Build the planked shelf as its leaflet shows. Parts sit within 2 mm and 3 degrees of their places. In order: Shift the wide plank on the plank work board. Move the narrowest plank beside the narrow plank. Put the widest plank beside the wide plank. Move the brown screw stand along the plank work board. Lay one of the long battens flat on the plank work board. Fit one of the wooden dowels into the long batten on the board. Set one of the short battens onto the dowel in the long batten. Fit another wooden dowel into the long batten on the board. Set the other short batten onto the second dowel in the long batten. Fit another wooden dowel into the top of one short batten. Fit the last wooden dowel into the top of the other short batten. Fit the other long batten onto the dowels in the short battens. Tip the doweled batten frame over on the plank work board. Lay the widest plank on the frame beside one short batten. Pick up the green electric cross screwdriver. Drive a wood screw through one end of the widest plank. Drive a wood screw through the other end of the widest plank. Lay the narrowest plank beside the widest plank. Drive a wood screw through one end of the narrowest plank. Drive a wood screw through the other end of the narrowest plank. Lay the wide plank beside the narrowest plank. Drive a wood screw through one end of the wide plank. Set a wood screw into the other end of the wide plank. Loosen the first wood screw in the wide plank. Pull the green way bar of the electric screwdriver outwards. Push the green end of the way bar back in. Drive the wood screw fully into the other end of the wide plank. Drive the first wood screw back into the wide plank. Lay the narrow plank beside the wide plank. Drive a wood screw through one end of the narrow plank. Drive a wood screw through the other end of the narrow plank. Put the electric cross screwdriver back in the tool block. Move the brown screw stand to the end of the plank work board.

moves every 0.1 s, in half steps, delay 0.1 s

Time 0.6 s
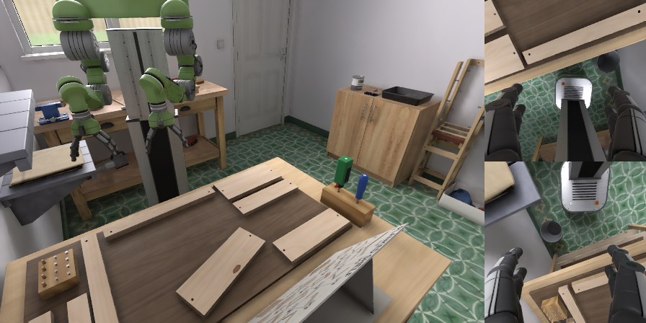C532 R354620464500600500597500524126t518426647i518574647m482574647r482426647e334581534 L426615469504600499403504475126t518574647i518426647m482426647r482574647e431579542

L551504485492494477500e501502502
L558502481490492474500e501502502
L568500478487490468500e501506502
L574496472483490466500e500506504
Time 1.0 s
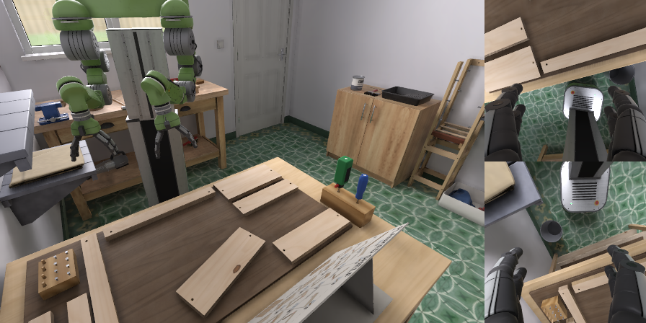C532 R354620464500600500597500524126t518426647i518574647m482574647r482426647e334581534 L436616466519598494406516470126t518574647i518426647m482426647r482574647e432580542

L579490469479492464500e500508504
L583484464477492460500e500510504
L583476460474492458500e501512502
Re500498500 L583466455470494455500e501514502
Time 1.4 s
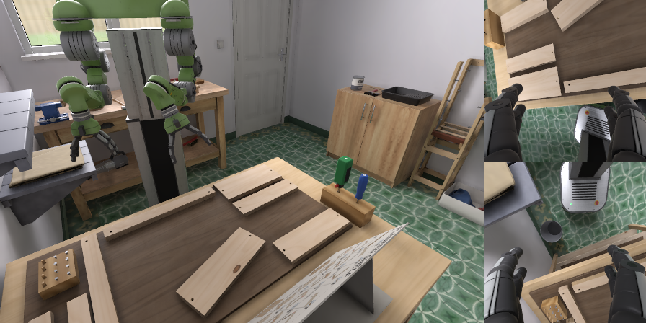C532 R354620464500600500597500524126t518426647i518574647m482574647r482426647e334581534 L453614459543589484415534460126t518574647i518426647m482426647r482574647e432581542

L581456452465498455500
L574448448463500455500e501512506
L564440443461504456500e501508506
L551434441459510457500
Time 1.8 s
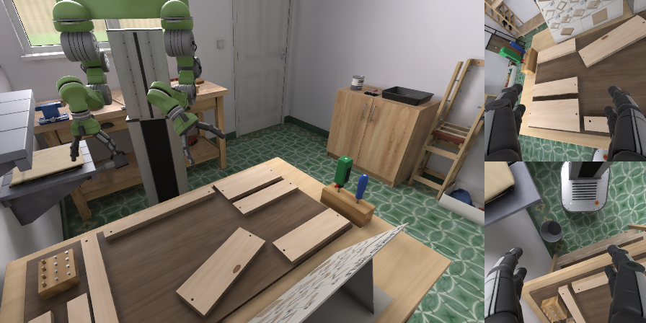C532 R354620464500600500597500524126t518426647i518574647m482574647r482426647e334581534 L470606448567567468429547449126t518574647i518426647m482426647r482574647e432584542

L538428437456514459500e501518506
Re500498500 L522424434454520460500e500516509
L504424434455528461500
L486428434458534462500e500516509
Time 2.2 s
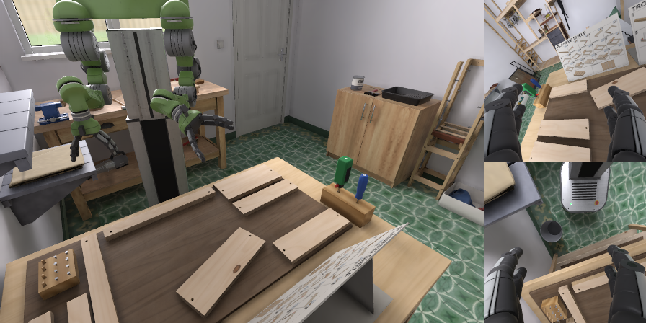C532 R354620464500600500597500524126t518426647i518574647m482574647r482426647e334581534 L479591434578533447438550440126t518574647i518426647m482426647r482574647e432586543

L468432435459538468500
L453444437462544473500
L443452440463550480500e502516503
L431454443467554482500e502510499
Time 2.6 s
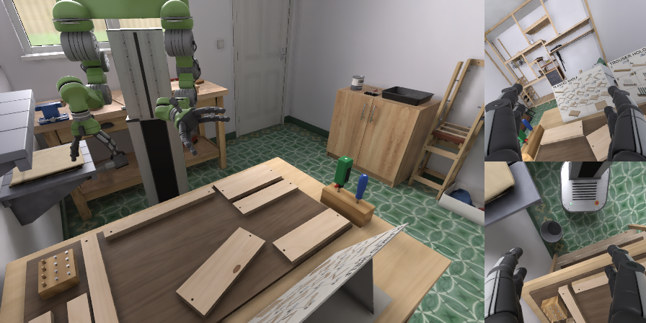C532 R354620464500600500597500524126t518426647i518574647m482574647r482426647e334581534 L473576420565499424434547442126t518574647i518426647m482426647r482574647e432590543

L415452445472556479500
L398450446480560472500
L382450450488560463500
L370464457498558455500
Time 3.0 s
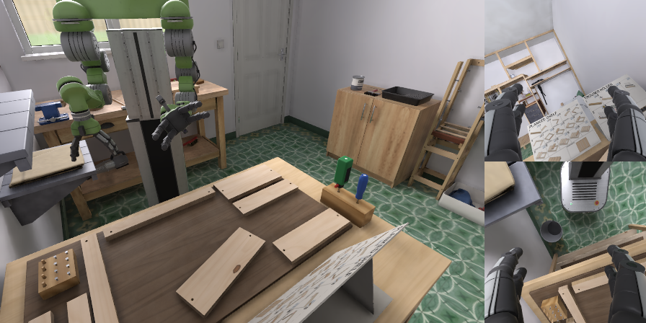C532 R354620464500600500597500524126t518426647i518574647m482574647r482426647e334581534 L456566408531475408422548461126t518574647i518426647m482426647r482574647e433593541

L369488464506556450500
L378516473515552450500
L397538481523544452500
L418558485532538454500
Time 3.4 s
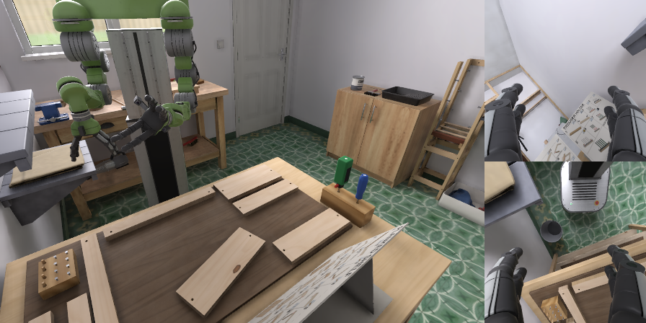C532 R354620463500600500597500524126t518426647i518574647m482574647r482426647e334581534 L429563399487476404432573491126t518574647i518426647m482426647r482574647e433591535

L440572488537530456500
L462582494540522457500
L483586498542516457500
L504584502543508462500
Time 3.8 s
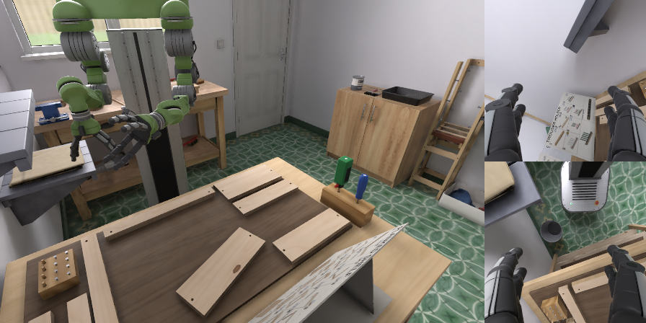C532 R354620464500600500597500524126t518426647i518574647m482574647r482426647e334581534 L415578396463506407458588522126t518574647i518426647m482426647r482574647e433581531

L522578506542500465500
L535572510540496466500
L546562513538492467500
L553554516536488470500
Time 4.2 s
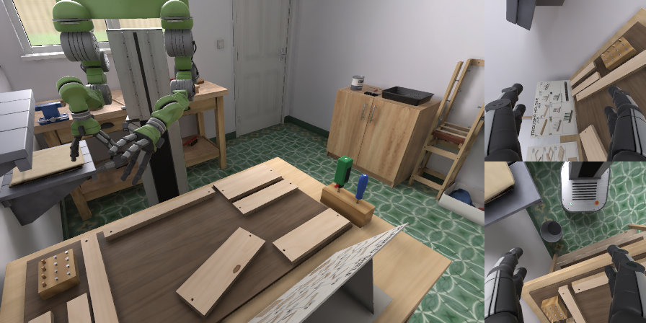C532 R354620464500600500597500524126t518426647i518574647m482574647r482426647e334581534 L419596397467542415482585549126t518574647i518426647m482426647r482574647e434574527

L554542518533486472500
L554534518527486475500
L552526519524484477500
L548520519521484481500
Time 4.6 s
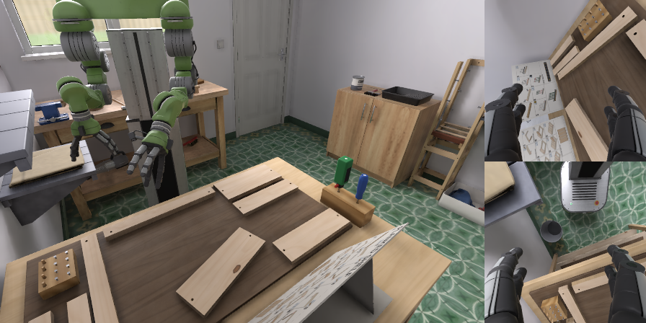C532 R354620464500600500597500524126t518426647i518574647m482574647r482426647e334581534 L430606400485565425493575566126t518574647i518426647m482426647r482574647e434571524

L542514517518486483500
L536508514513490486500
L528504512510492490500
L518502511508494493500
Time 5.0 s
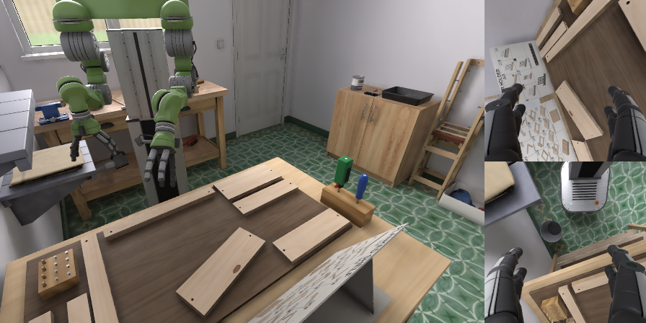C532 R354620464500600500597500524126t518426647i518574647m482574647r482426647e334581534 L440610404500574433495567574126t518574647i518426647m482426647r482574647e434570522

L508502507504496495500
hold
hold
L499498503
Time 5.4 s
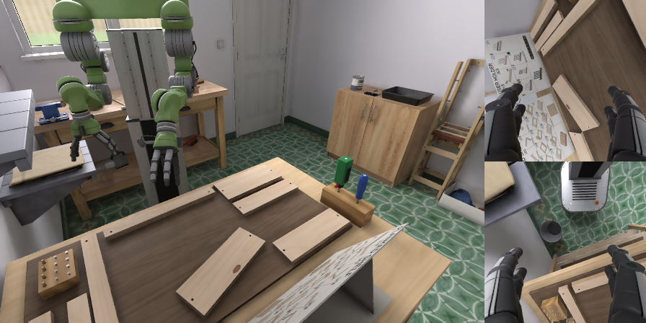C532 R354620464500600500597500524126t518426647i518574647m482574647r482426647e334581534 L442611405505577436495564577126t518574647i518426647m482426647r482574647e434570522

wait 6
L499498503
L500496504
hold
L499498503
hold
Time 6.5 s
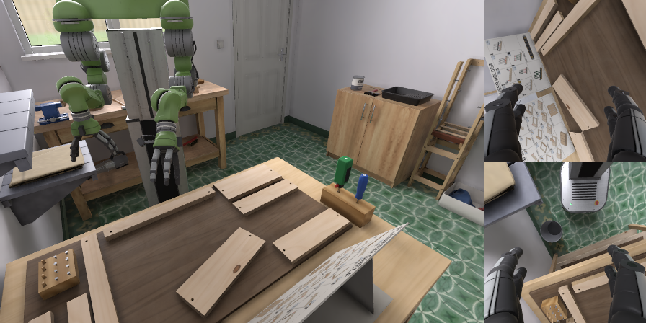C532 R354620464500600500597500524126t518426647i518574647m482574647r482426647e334581534 L442611405505577436495564576126t518574647i518426647m482426647r482574647e434570522

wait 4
B503502503
B511507509
B522514518
B532522527
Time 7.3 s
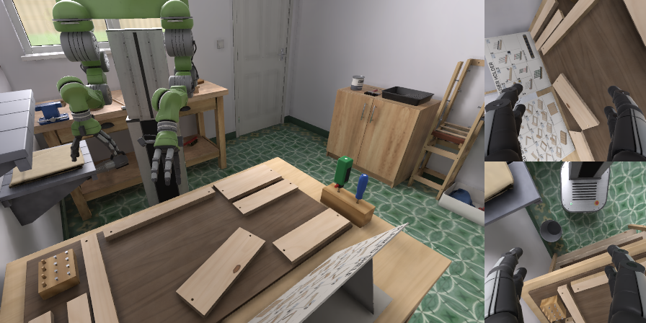C532 R355619463501600500597500525126t518426647i518574647m482574647r482426647e336581532 L444610405505576436495564576126t518574647i518426647m482426647r482574647e436570521

R511502491 B540528536
B547533542
B553537546
B556540548
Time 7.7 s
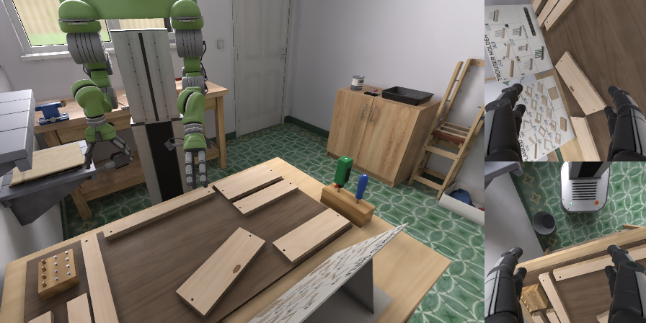C532 R379620448500600500594500534126t518426647i518574647m482574647r482426647e352581516 L473611399511577437487564576126t518574647i518426647m482426647r482574647e453570514

B556540550
B555539549
B553537547
B548534542
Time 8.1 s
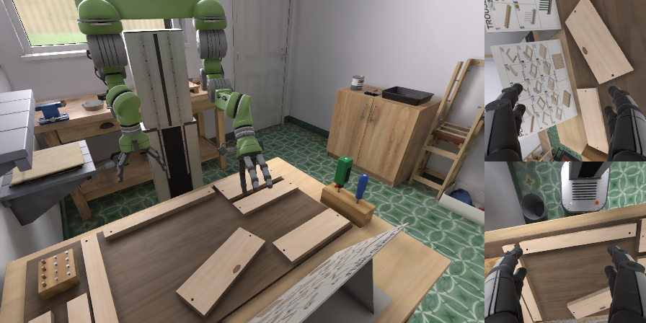C532 R416620431500600500588500547126t518426647i518574647m482574647r482426647e380581495 L516611395520577439477564573126t518574647i518426647m482426647r482574647e480570507

B542529537
B534524530
B525517522
B514509512
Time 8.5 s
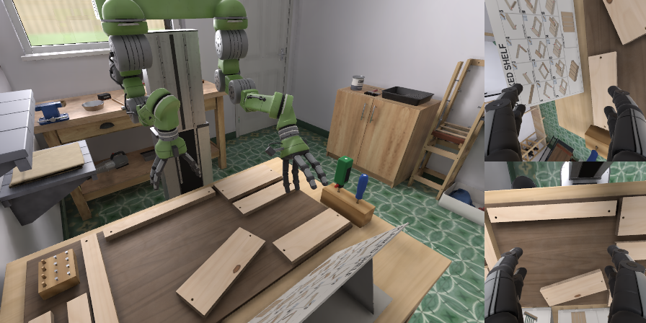C532 R447620422500600500583500556126t518426647i518574647m482574647r482426647e403581482 L550611397526577441469564570126t518574647i518426647m482426647r482574647e501570505

hold
hold
hold
hold
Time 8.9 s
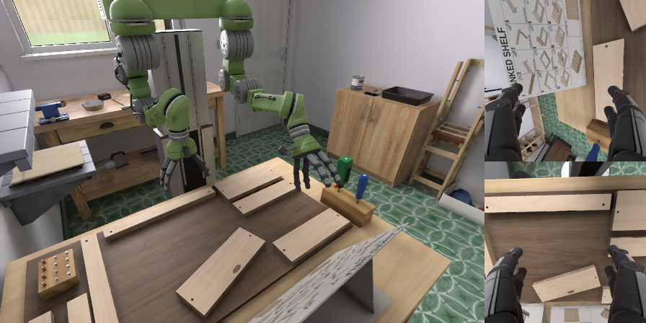C532 R452620421500600500582500558126t518426647i518574647m482574647r482426647e407581480 L556611399527577442468564569126t518574647i518426647m482426647r482574647e505570505

hold
hold
hold
hold
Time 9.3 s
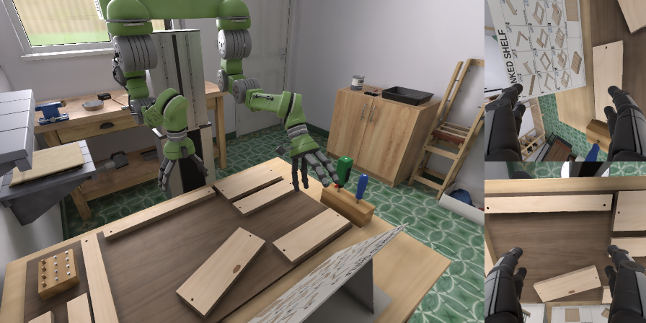C532 R452620420500600500582500558126t518426647i518574647m482574647r482426647e408581479 L555611398528577442468564570126t518574647i518426647m482426647r482574647e505570504

hold
hold
hold
R499500498498500501500
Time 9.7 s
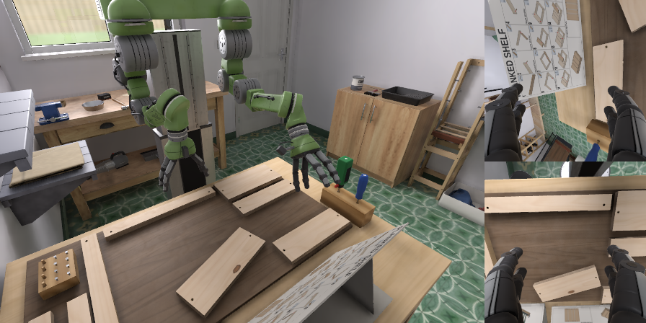C532 R452620421500600500582500558126t518426647i518574647m482574647r482426647e408581479 L555611398528577442468564569126t518574647i518426647m482426647r482574647e505570504

R496502493498500504500
R492504486492500507500
R484506477488498511500
R477508467483498514500
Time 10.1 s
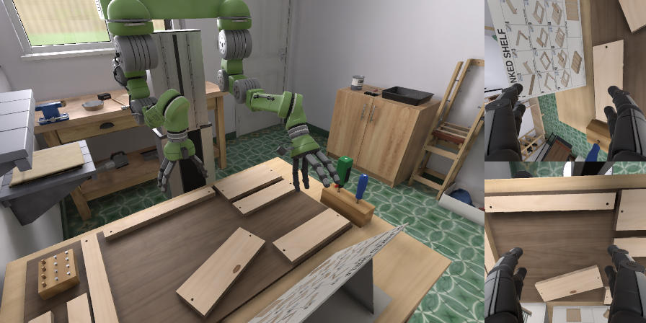C532 R451620419498600498582503558126t518426647i518574647m482574647r482426647e408581479 L555611398527577442468564570126t518574647i518426647m482426647r482574647e505570504

R471510457480498518500e502506496
R468508447475496521500e503504494
R467504438471494526500e503506494
R467498429464494530500e505508493
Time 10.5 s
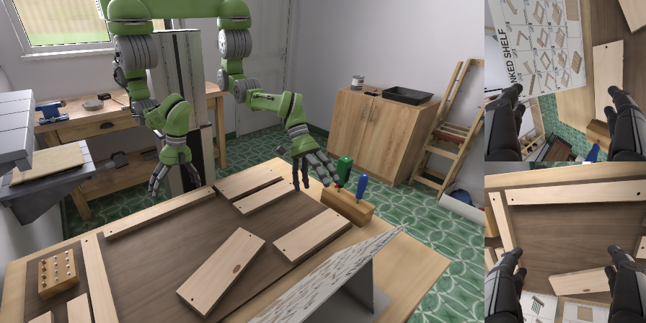C532 R445622410486598485579520558126t518426647i518574647m482574647r482426647e409582478 L555611398528577442468564569126t518574647i518426647m482426647r482574647e505569504

R467490422461492532500
R472478415457488534500
R478468409454484536500e507516489
R489456405448480539500e507510489
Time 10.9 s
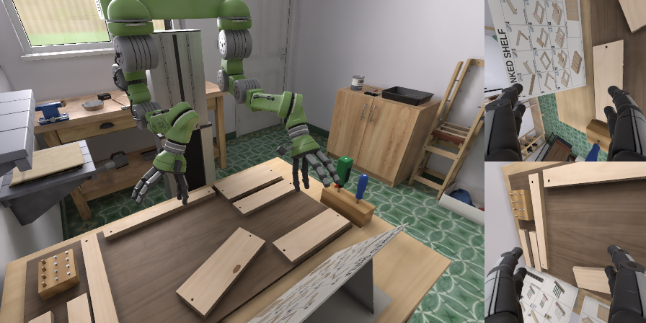C532 R438620393467586460568551553126t518426647i518574647m482574647r482426647e410585476 L555611398528577442468564569126t518574647i518426647m482426647r482574647e505570504

R504444406446476538500
R524432408444470539500
R546422414442464540500e511518487
R571414423441458543500e514510488
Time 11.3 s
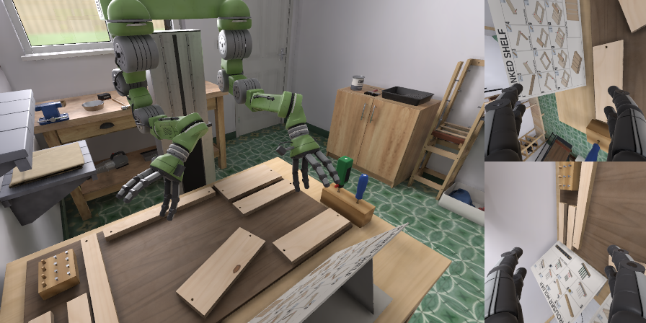C532 R438609373457555428542582538126t518426647i518574647m482574647r482426647e413588473 L555611398528577442468564569126t518574647i518426647m482426647r482574647e505570504

R593404433442454544500
R609386445445448550500
R616366457449448556500
R625356473451448563500
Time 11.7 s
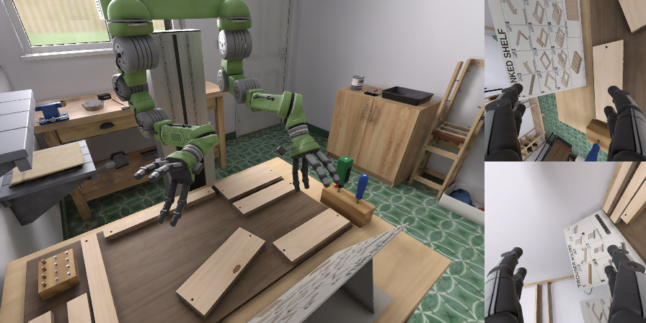C532 R456588357473511404506599509126t518426647i518574647m482574647r482426647e416590469 L555611398528577442468564569126t518574647i518426647m482426647r482574647e505570504

R633360491448450566500e520494482
R638372509448452571500e520492482
R643392524449456573500e520492482
R644412538449458575500e520494479
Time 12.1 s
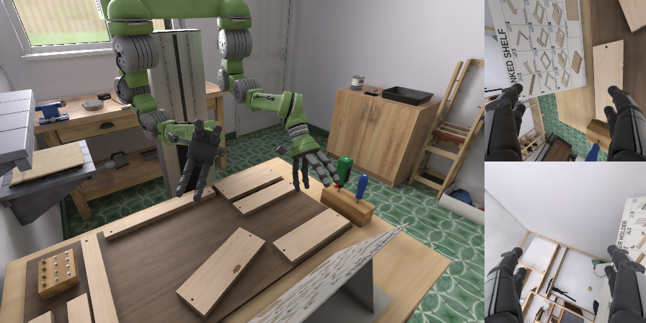C532 R483560353510473404464589471126t518426647i518574647m482574647r482426647e421589465 L555611398528577442468564569126t518574647i518426647m482426647r482574647e505569504

R641434549448460578500e520492479
R636460556450462582500
R626484559452466581500
R613506560453468582500
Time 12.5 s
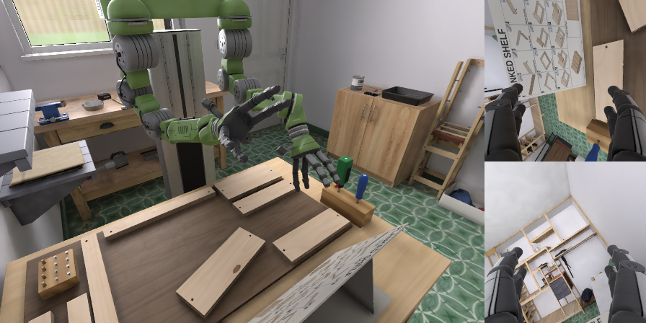C532 R513546362552460425439544434126t518426647i518574647m482574647r482426647e425587461 L555611398528577442468564569126t518574647i518426647m482426647r482574647e505569504

R598526555454472581500
R581542548456474580500
R562556541459476578500e519492477
R543568531462478579500e519492477
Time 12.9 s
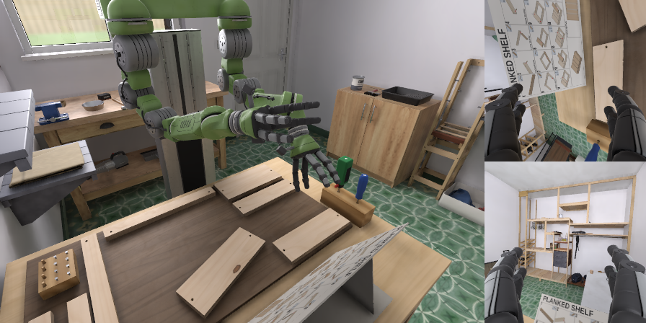C532 R535551374583479448444486418126t518426647i518574647m482574647r482426647e429584458 L555611398528577442468564569126t518574647i518426647m482426647r482574647e505569504

R525574520464480578500e519490477
R509574511466482574500
R493572504469486571500
R478568498474488568500e514482485
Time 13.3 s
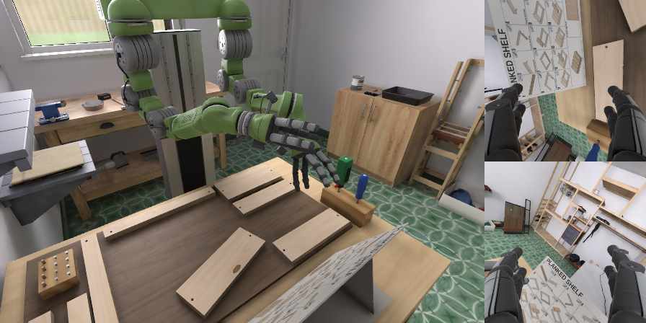C532 R542567378591515461475443422126t518426647i518574647m482574647r482426647e432582454 L555611398528577442468564569126t518574647i518426647m482426647r482574647e505570504

R468562493477490564500e515486482
R461556488479492560500e516488484
R454548485482492557500e514488485
R450540485484494553500e513488486
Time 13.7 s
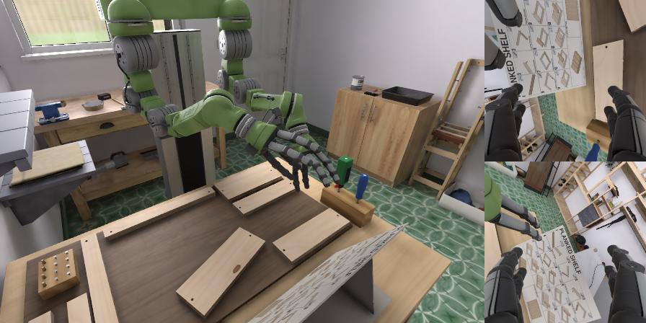C532 R536581376579547461511426433126t518426647i518574647m482574647r482426647e435580451 L555611398528577442468564569126t518574647i518426647m482426647r482574647e505570504

R449532483486496547500e512488489
R450524485490498543500e512488489
R454518487491498537500
R459516489493498532500
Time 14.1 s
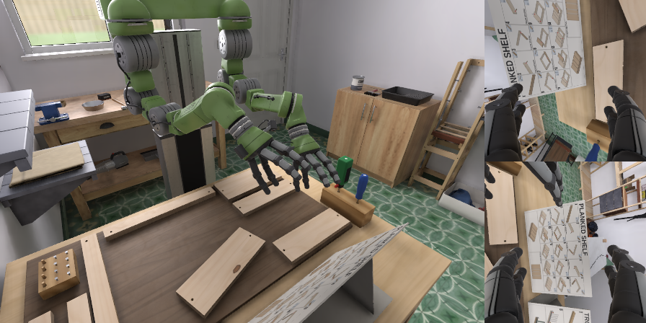C532 R526589373562567458538428442126t518426647i518574647m482574647r482426647e437577449 L555611398528577442468564569126t518574647i518426647m482426647r482574647e505570504

R465510490494498526500
R471504494495500519500
R479502496496500514500
R488502500498500508500
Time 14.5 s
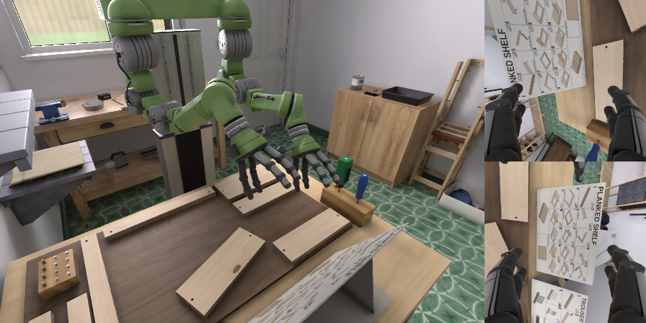C532 R518591370549575456552434445126t518426647i518574647m482574647r482426647e437576448 L555611398528577442468564569126t518574647i518426647m482426647r482574647e505570504

hold
hold
R498498501
hold
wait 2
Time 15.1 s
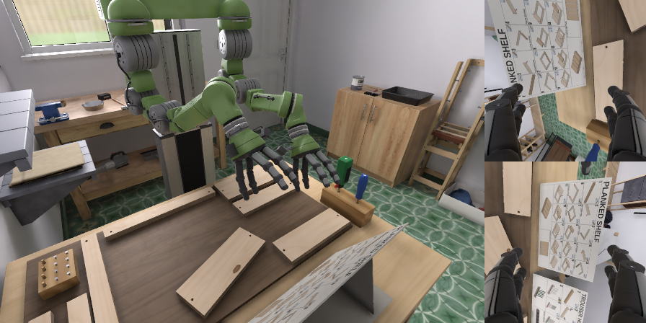C532 R516592370546577455554436446126t518426647i518574647m482574647r482426647e438575448 L555611398528577442468564569126t518574647i518426647m482426647r482574647e505570504

R498498504
hold
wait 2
R490516503502500503500t500501501i500498501m500498501r500502501
R481538504504498507500t500511504i500484505m500484505r500516505
